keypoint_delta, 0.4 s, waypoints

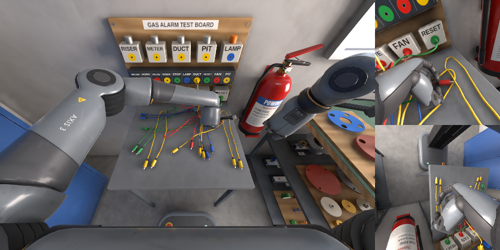R 308 326 279, 29 72 63, -63 64 -44, 7, tips 17 30 107, 25 63 109, 6 44 75, -13 40 67. L 147 520 457, 28 96 10, 9 8 -99, 6, tips 17 -30 107, 25 -62 109, 6 -44 75, -13 -40 67. Base. Head 0 50. Camera 1281, 0 76 65, 100 0 0

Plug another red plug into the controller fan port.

R500500500503497502497503498t500499500i500500500m500500499r500500500 L501503500499500504500501495t501501500i500500500m500500499r500500499 B500500500
